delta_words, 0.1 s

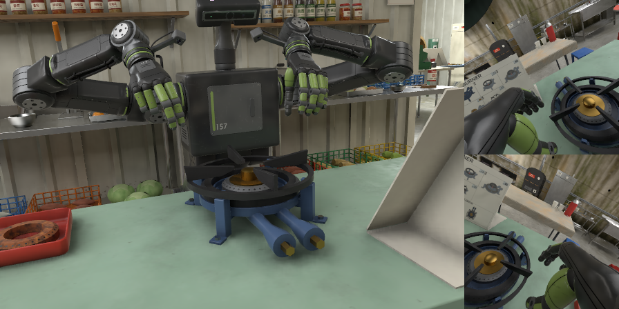R -125 127 788, 26 96 -9, 29 -16 -94, 67, tips 15 6 124, 24 88 126, 6 88 125, -10 41 65, -21 40 59. L 135 129 879, -18 96 -22, -28 16 95, 66, tips 15 -6 125, 21 -88 125, 4 -87 125, -12 -87 122, -28 -91 109. Base. Camera 325, -1 25 97, 100 5 0

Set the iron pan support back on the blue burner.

R left 27 up 26 away 20 tipaway 0 open 3t500498500i500501500m500501500r500499501l500499501 L right 9 up 26 away 32 tipaway 0 open 3t500502500i500499500m499497500r500498499l500500500 B500500500
